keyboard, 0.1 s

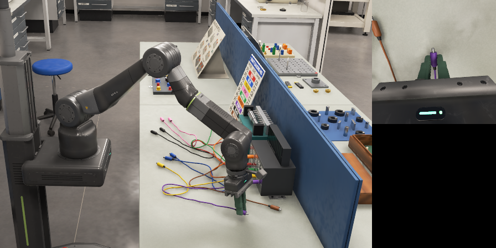R 211 889 1300, 16 98 -10, -53 0 -85, 12. Base. Camera 1786, 1 41 91, 100 -3 0

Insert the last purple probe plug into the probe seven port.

> a8 r4 w24 q2 x12
